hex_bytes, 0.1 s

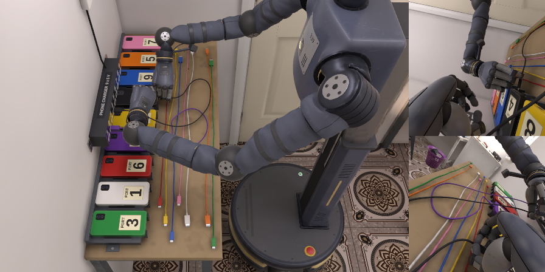R -131 1121 957, -5 98 -20, 2 -20 -98, 0, tips 19 40 108, 19 53 109, 7 44 65, -10 42 58, -22 41 52. L -212 1022 883, -39 62 68, -50 49 -72, 1, tips 17 -35 107, 18 -59 108, 6 -43 74, -10 -40 66, -21 -39 59. Base. Camera 1144, 0 82 58, 100 0 0

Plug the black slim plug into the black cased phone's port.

8058087FE7297FB80BFFF8008008008008008008007FE8188008008007FB7F8811800800800800800800FDB800800800800800800800800800800800800800800800800800800
